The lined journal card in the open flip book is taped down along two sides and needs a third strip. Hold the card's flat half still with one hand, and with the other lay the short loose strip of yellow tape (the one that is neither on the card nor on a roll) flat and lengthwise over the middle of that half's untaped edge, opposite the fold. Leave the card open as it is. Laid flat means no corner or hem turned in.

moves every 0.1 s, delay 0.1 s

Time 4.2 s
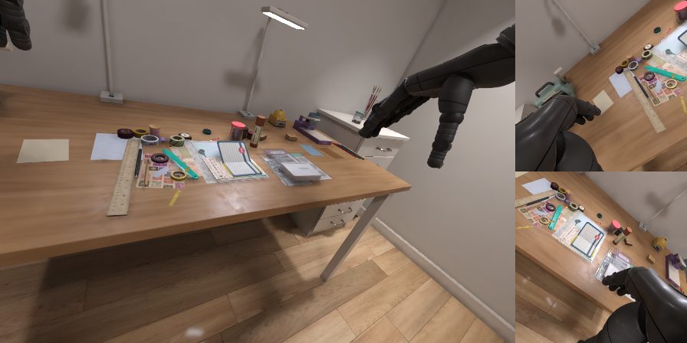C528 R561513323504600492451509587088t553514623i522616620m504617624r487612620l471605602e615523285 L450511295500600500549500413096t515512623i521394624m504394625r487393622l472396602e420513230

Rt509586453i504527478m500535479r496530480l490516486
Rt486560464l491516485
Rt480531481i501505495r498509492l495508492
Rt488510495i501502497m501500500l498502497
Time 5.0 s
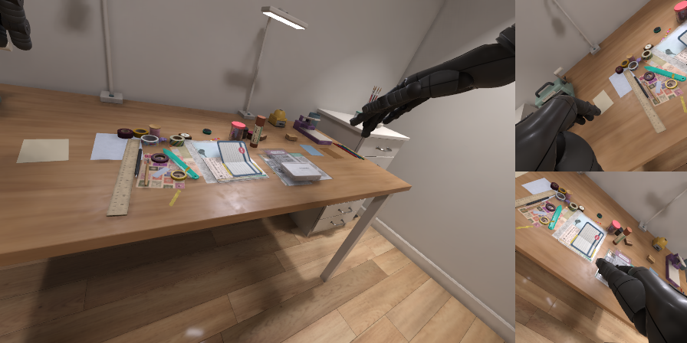C528 R561513323504600492451509587000t551591589i528621617m505565616r487577619l467585606e615523285 L450511295500600500549500413096t515512623i521394624m504394625r487393622l472396602e420513230

Rt482487507i501489504r503460440l511452451
Rt492494501i500494501l507486464
Rt497498499i500497500m500500493l503500488
Rt499498500i500501499m500501495l501501497
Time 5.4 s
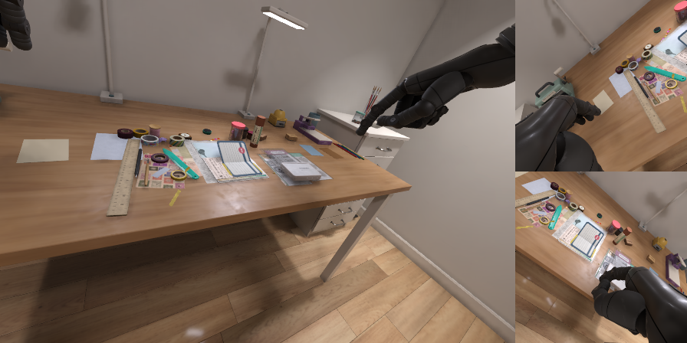C528 R561513323504600492451509587000t534580594i529608622m506539568r490537559l478536559e615523285 L450511295500600500549500413096t515512623i521394624m504394625r487393622l472396602e420513230

Rt499498500l501500498 Lm500502500
Rm500501498l500500498 Li498500500m500519499r500511501l500502501
Rl500500498 Li496500500m500544485r500542494l502524507
Li495500500m501554462r502563467l506554496
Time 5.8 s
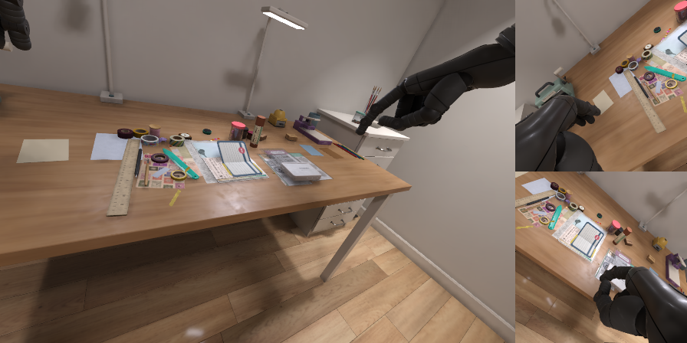C528 R561513323504600492451509587000t533578594i529610621m506540564r490537559l478537556e615523285 L450511295500600500549500413091t515512623i519394624m504417622r487411622l472403606e420513230

Rl500501499 Lm502540457r503550448l507560468
Rl500501499 Li498500500m502517470l505537455
Lm501504488l501510466
Lm500501494l500500486
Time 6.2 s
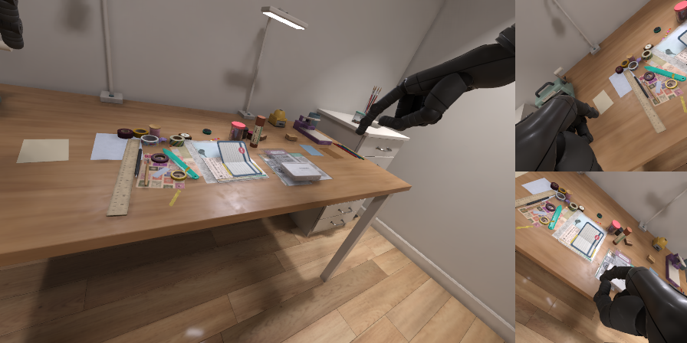C528 R561513323504600492451509587000t533578594i529610621m506540564r490537559l478538555e615523285 L450511295500600500549500413071t515512623i515395624m506457579r490461571l479462566e420513230

Li500501500m500500495r500499495l500499494
R492503500501500500500 L498506496503503502500t500494501i500506501e489505494
R480509501502500501500e493508510 L495516493508507505500t500489501i500511501e474512486
R467515503503500501500e488512516 L492524491512510506500t500488501i500514501e465517478
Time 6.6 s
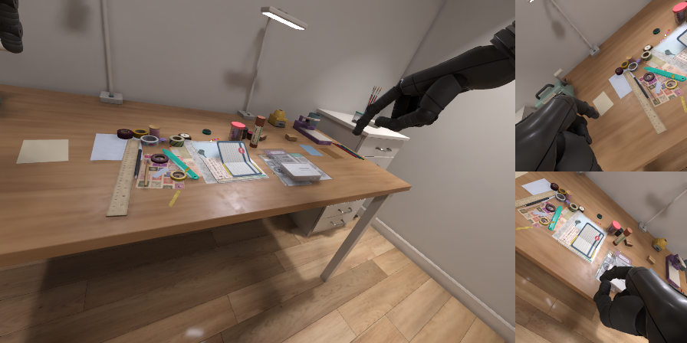C528 R558515324504600493451508587000t533578594i529610621m506540564r490537559l478538555e613525287 L448514295497600505545506411062t515506624i515402625m506456574r490460566l479461560e415515227

R458520505503499502500 L491528491512512506500t500487500i500514500e465517474
R454523505504499503500 L492527490512512507500t500488500i500513500e467520474
R454525505504500503500 L494526489512512507500t500487500i500513500
R454527505504500503500 L494527490512512507500t500487500i500513500
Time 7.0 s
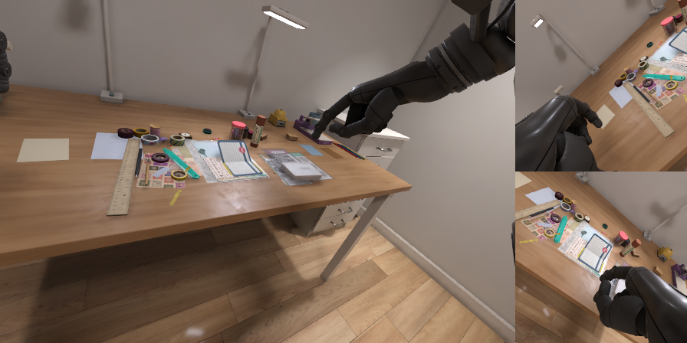C528 R540525326501600498451502587000t533578594i529610621m506540564r490537559l478538555e609527292 L445526292489597524528526407037t515490624i515419625m506456574r490460566l479461560e401523216

R454527505504499502500 L492527491512512506500t500489500i500512500
R455527505505499502500 L492527491512511506500t500491500i500505500e476538478
R457529505505500503500 L492527490512511507500t500492500i500504500
R458531505504500503500 L492527490512511507500t500497499i500506499r500500499l500500499
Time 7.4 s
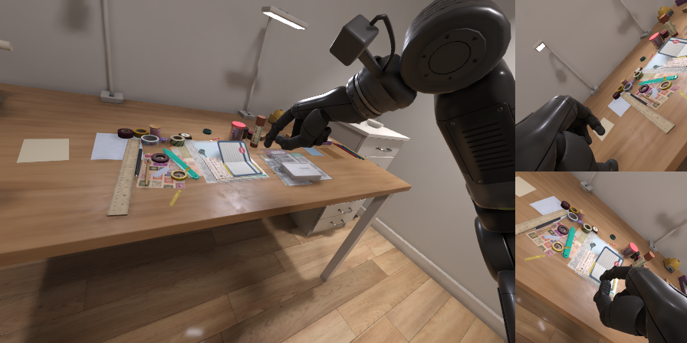C528 R521537329498600505450495586000t533578594i529610621m506540564r490537559l478538555e603529297 L442537289485589542509544411020t515478624i516430625m506457574r490460566l479461560e392538206

R460532504504499503500 L491527491512512507500t501483495i502522494m500500498r500500497l500500497
R460533504505499503500 L491527491512512507500t499500500i499500500m500500501r499500500l501500500
R461535504505500503500 L492528491512512506500t501489498i501507498m500500499r500500499l501500499
R463534504504500503500e479507511 L495520493509508505500t500506502i499489503m500500501r500500502l500500501
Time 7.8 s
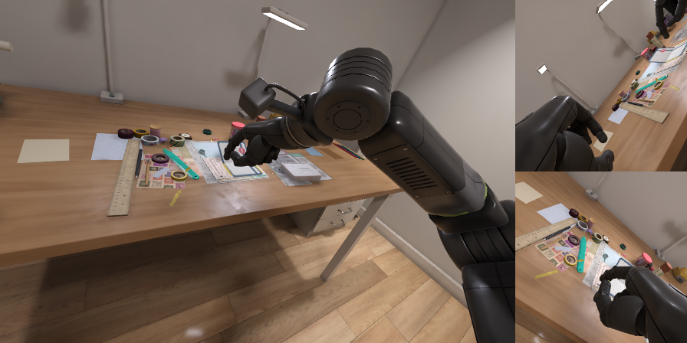C528 R504551331494599511450488586000t533578594i529610621m506540564r490537559l478538555e595533302 L439549286485579559489558420007t515470623i516439624m506457574r490460565l479461559e385552191

R466534504504500503500 L497510496505504502500l500500501
R470532504504499502500 L500501499t499507502
R474528503504499502500
R479523502503500502500
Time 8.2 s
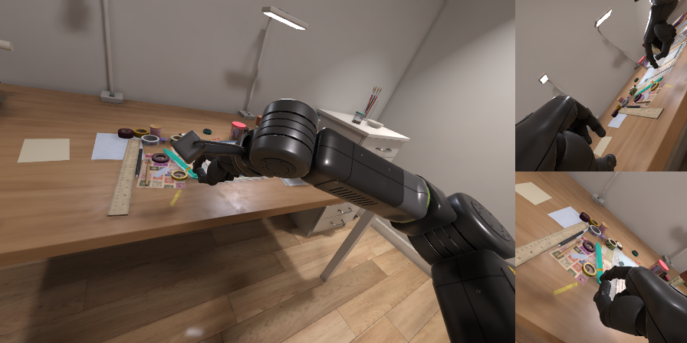C528 R491565333491598515449482584000t533578594i529610621m506540564r490537559l478538555e586537306 L438551286486576563485562423015t515475624i515432625m506457574r490460566l479461560e385555187

R484517501
R491510501501500501500
R496504500
hold
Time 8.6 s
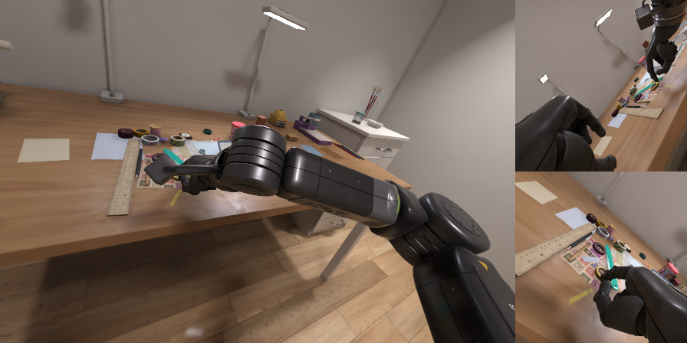C528 R486570334489598517450480584000t533578594i529610621m506540564r490537559l478538555e583539308 L438551286486576563486562423016t515475625i515432625m506457574r490460566l479461560e385555187

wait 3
R501498499
R502497499 L501498498
hold
hold
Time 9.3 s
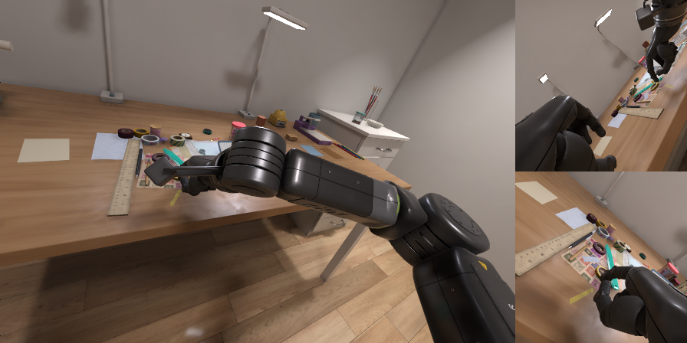C528 R486570334489598517450480584000t533578594i529610621m506540564r490537559l478538555e583539308 L438551285486576563486562423016t515475625i515432625m506457574r490460566l479461560e385555187

hold
R501505499
R503512498
R503514498
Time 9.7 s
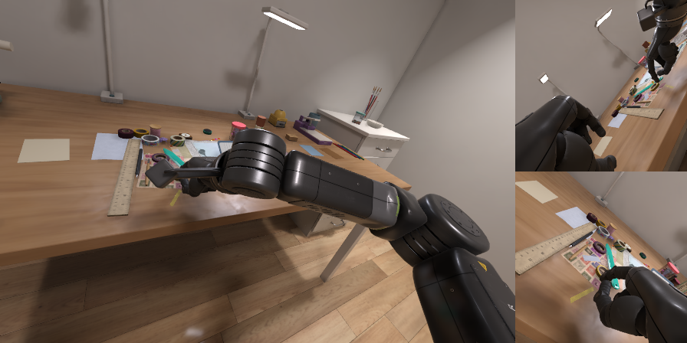C528 R487573334489598517450480584000t533578594i529610621m506540564r490537559l478538555e584540308 L438551285486576563486562423016t515475625i515432625m506457574r490460566l479461560e385555187

R501510498
R500506499
R500504499
R501504499i500499501
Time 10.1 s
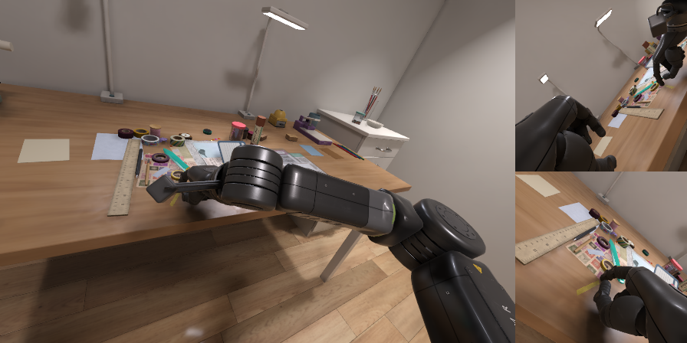C528 R487576333489598518450479584000t533578594i529611620m506540564r490537559l478538555e584542308 L438551285486576563486562423016t515475625i515432625m506457574r490460566l479461560e385555187

hold
hold
Ri500496502
hold
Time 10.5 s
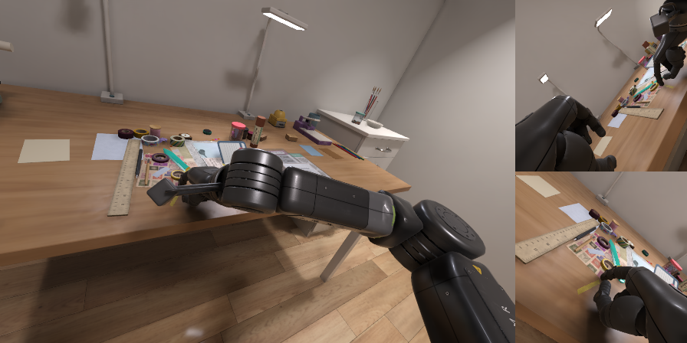C528 R487576333488598519450478584000t533578594i529612621m506540564r490537559l478538555e584542308 L438551286486576563486562423016t515475625i515432625m506457574r490460566l479461560e385555187

hold
R502502499
R502502497e499497500
R502502496i500494502
R501502496
R501502495i500492502
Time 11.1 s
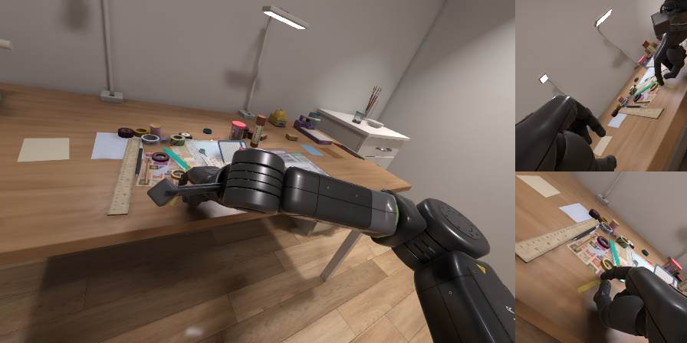C528 R488575332488598518450478584000t533578594i529613620m506540564r490537559l478538555e585541307 L438551285486576563486562422016t515475625i515432625m506457574r490460566l479461560e385555187

L501498499
R501502497i500492503
hold
hold
R501502500i499491503
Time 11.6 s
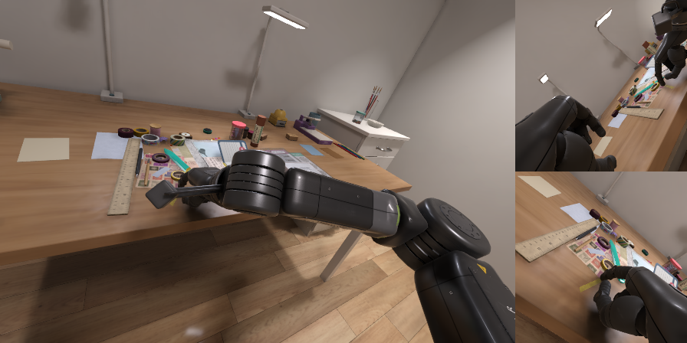C528 R488575332488598518450478584000t533578594i529612620m506540564r490537559l478538555e585541307 L438550285486576563486562423016t515475625i515432625m506457574r490460566l479461560e385555187

R501501502
R501501504i499491503
R501501505
R501502506
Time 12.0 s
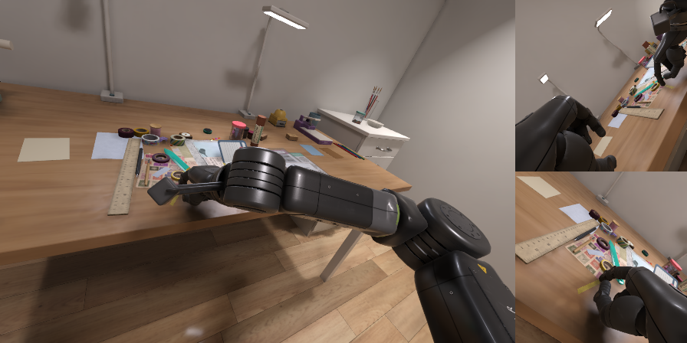C528 R487575333488598518450478584000t533578594i530608622m506540564r490537559l478538555e585541308 L438550285486576563486562423016t515475625i515432625m506457574r490460566l479461560e385555187

R502502505
R502500503
R502498501i498497501
R501497497i498498501
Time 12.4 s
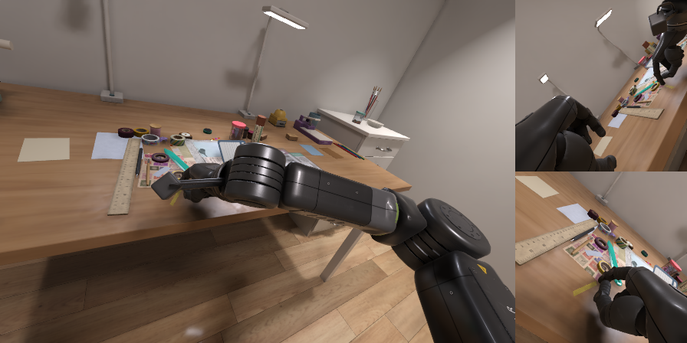C528 R488574334489598518450479584000t533578594i529605623m506540564r490537559l478538555e585541307 L438551285486576563486562422016t515475625i515432625m506457574r490460566l479461560e385555187

R501497493i498499501
R501498493i499500500
Ri500502499
hold
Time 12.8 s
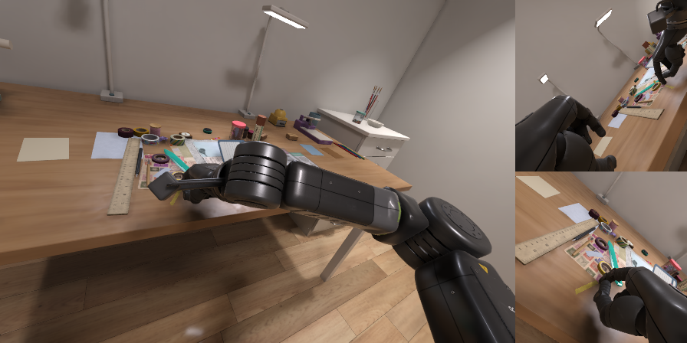C528 R488574332489598517450480584000t533578594i527606623m506540564r490537559l478538555e585540307 L438550285486576563486562423016t515475625i515432625m506457574r490460566l479461560e385555187

Ri501504499
Ri501503499
hold
R500501500
R500503500
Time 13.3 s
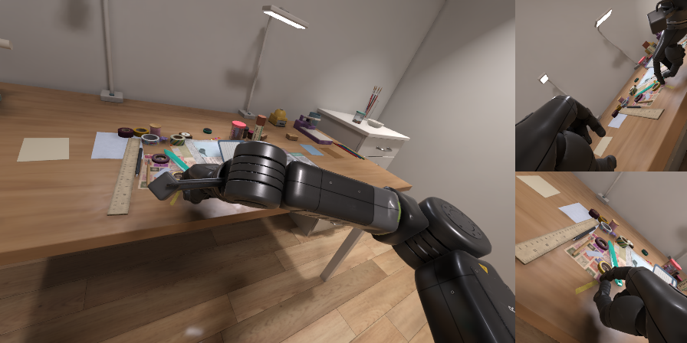C528 R488574333489598517450480584000t533578594i528610621m506540564r490537559l478538555e585541307 L438550285486576563486562423016t515475625i515432625m506457574r490460566l479461560e385555187

R499503501
R497501503
R496501505
R496501505
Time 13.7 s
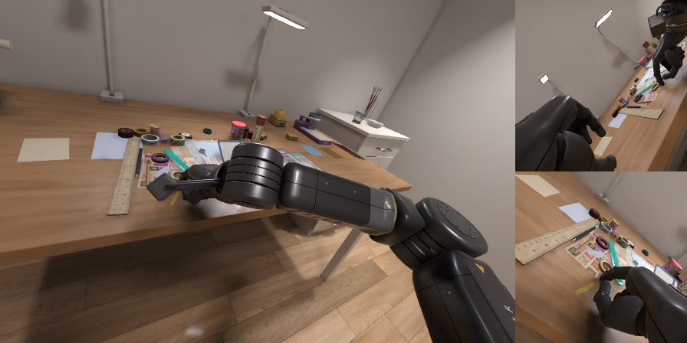C528 R487575334489598518450479584000t533578594i528611621m506540564r490537559l478538555e584541308 L438550285486576563486562423016t515475625i515432625m506457574r490460566l479461560e385555187

R497500504i501499500
R497500503
R498497501
R500493500i500499501
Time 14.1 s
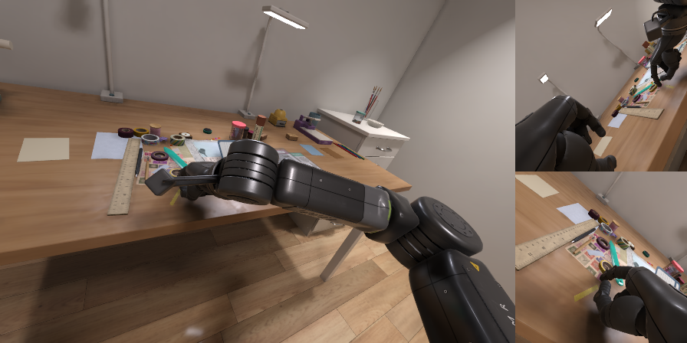C528 R485575335489598517450479584000t533578594i529610621m506540564r490537559l478538555e583541308 L438551285486576563486562423016t515475625i515432625m506457574r490460566l479461560e385555187

R501490499
R501489499e498493499
R500492499
hold
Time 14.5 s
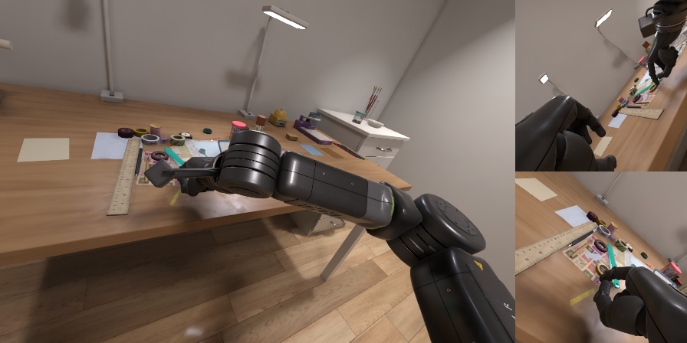C528 R485572336489598517450480584000t533578594i529609622m506540564r490537559l478538555e582539308 L438551285486576563486562423016t515475625i515432625m506457574r490460566l479461560e385555187

hold
hold
hold
R504501495
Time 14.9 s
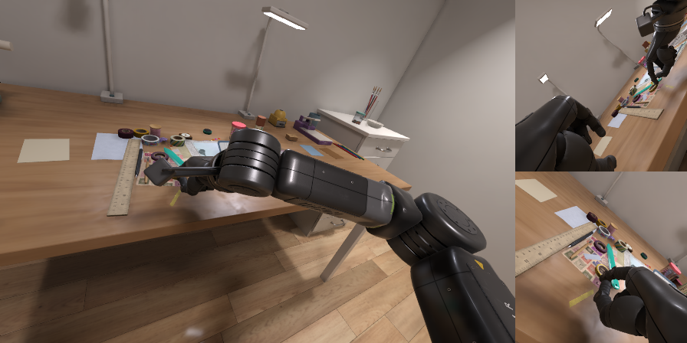C528 R485572336489598517450480584000t533578594i529609622m506540564r490537559l478538555e582539308 L438551285486576563486562423016t515475625i515432625m506457574r490460566l479461560e385555187

R507503491
R506505491
R503506494
R501507497
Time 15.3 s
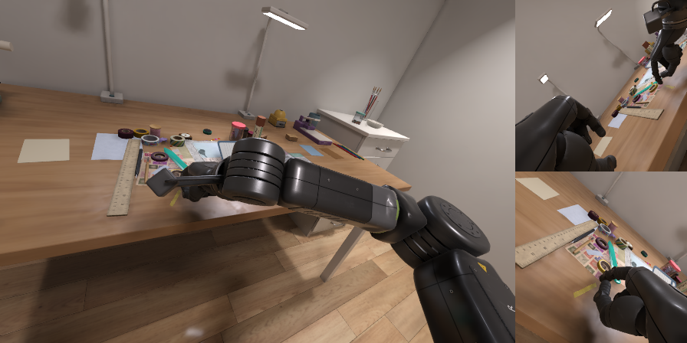C528 R487574333489598517450480584000t533578594i529609622m506540564r490537559l478538555e584540308 L438551285486576563486562423016t515475625i515432625m506457574r490460566l479461560e385555187

R500506499
R500504499
R501503498
R501503497
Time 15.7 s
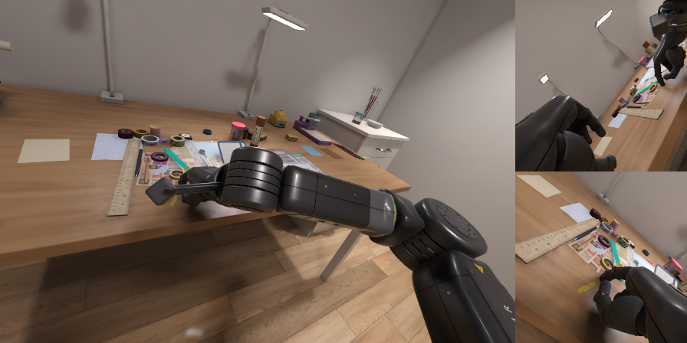C528 R487576333489598518450479584000t533578594i529611621m506540564r490537559l478538555e584542308 L438551285486576563486562423016t515475625i515432625m506457574r490460566l479461560e385555187

R500502497
R500502496500500499500
R500501495
hold
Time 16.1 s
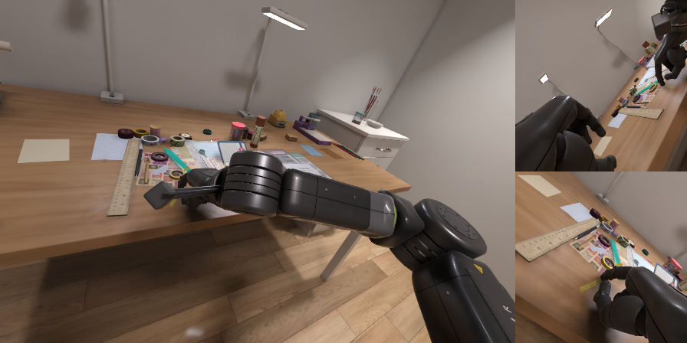C528 R487576332489598519450478584000t533578594i528614620m506540564r490537559l478538555e584542308 L438551285486576563486562422016t515475625i515432625m506457574r490460566l479461560e385555187

Ri501495502
Ri501494502
hold
Ri501493502
R501501497i501492503
R501501496i501492503
R501501496i501492503
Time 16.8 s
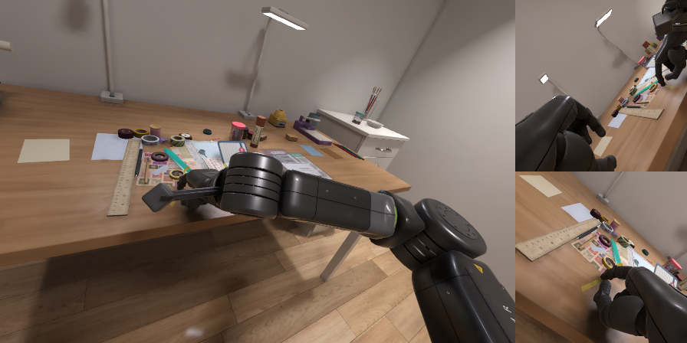C528 R487576331489598519450478584000t533578594i529612621m506540564r490537559l478538555e584542308 L438551285486576563486562423016t515475625i515432625m506457574r490460566l479461560e385555187

Ri500492503
hold
Ri500491503
hold
Ri500490503
R500499500
R500497501
Ri499491503
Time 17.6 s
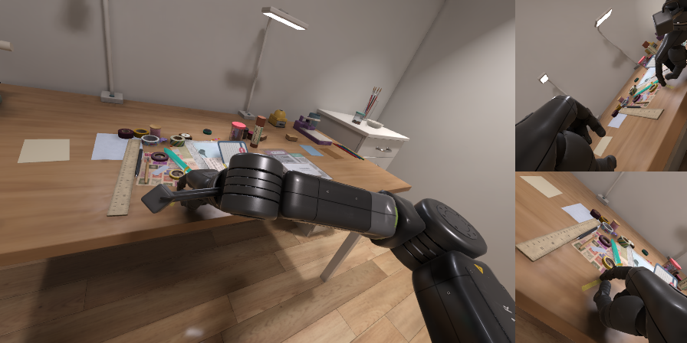C528 R487575331489598519450478584000t533578594i530609621m506540564r490537559l478538555e584541308 L438551285486576563486562423016t515475625i515432625m506457574r490460566l479461560e385555187

R501499497
R501500495i499495501
R500500495i499496501
R500500497i499497501
